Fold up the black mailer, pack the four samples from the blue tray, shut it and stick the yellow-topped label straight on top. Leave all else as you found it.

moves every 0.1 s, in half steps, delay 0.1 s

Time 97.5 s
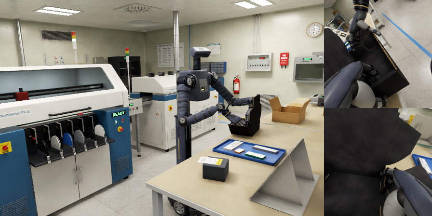C511 R652634702536590525566494425096t516473614i523619617m504620617r488613618l472610598e543621714 L684639743497600495555505583040t515478624i521423625m504422625r488425621l473424609e678606837

L503506503t500494499i500506500m500503500l500503500
Lt500493499i500506499m500503500l500503500
L500504500t500492499i500506499m500504500r500501500
Lt501491498i500507498m500504499l500502500
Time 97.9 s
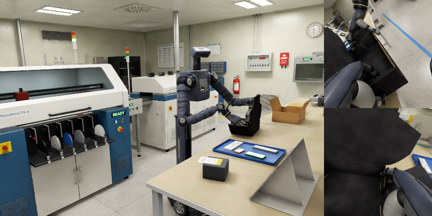C511 R652634702536590525566494425096t516473614i523619617m504620617r488613618l472610598e543621714 L684640744497600496555505583032t515474624i521427625m504426625r488425621l473428609e678606838

Lt501490498i500507499m500504499l500502500
Lt501489497i500507499r500501500l500502500
L498502499503500499500t501488497
L500502500508500497500t501487497i499506499m500503500r500501500l500502500
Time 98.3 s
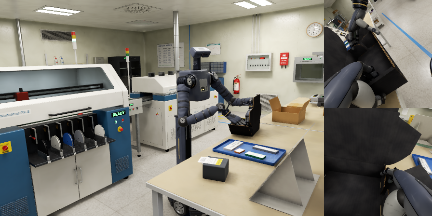C511 R652634702536590525566494425096t515473614i523619617m503620617r488613618l472610598e543621714 L684641744498600496555505583026t515472623i521431625m504430624r488426621l473430609e678606838

L502502501509500493500t501487497i499507499m500503500r500501500
L502502501509500493500t502486496i500509498m500504499r500502500l500502500
L503502503508500497500t502485496i500511498m500506499
L504502506506500496500t502484495i500512497r500502500l500502500
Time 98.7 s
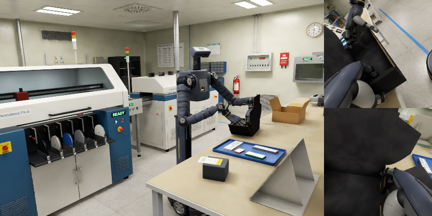C511 R652634702536590525566494425096t516473614i523619617m503620617r488613618l472610598e543621714 L685641744501600502555498583024t515469623i521431625m504430625r488427621l472432609e679605836

L504500506t502483495i499512497r500502500
Lt502482494i499513497m500507498
L503500503500500500500t502481493r500502500l500501500
L503500503499500502500t502480493i500514496r500502500
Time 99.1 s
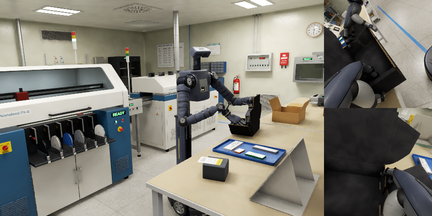C511 R652634702536590525566494425096t516473614i523619617m504620617r488613618l472610598e543621714 L685640745503600504555495583022t516468623i521432625m504432625r488430621l472434609e680604836

Lt502479492r500502500
L504500502500500500500
Lt503477491i499515495m501508497r500502500
hold
